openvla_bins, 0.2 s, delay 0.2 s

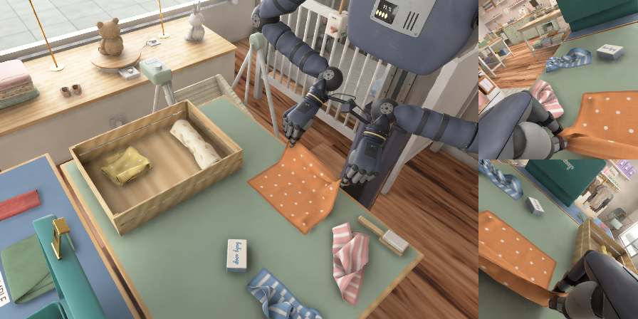R 170 -52 1050, -19 76 62, -73 31 -60, 0, tips 13 41 125, 16 52 126, 7 45 63, -10 43 56, -22 42 51. L 298 64 944, -30 72 63, 24 -58 78, 0, tips 12 -41 125, 17 -52 126, 6 -45 63, -10 -43 56, -22 -42 51. Base. Camera 1604, 3 -69 -72

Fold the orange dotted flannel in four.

114 135 121 136 136 119 0 128 128 128 128 128 128 128 128 128 128 128 128 128 128 128 114 135 121 137 135 120 0 128 128 128 128 128 128 128 128 128 128 128 128 128 128 128 128 128 128
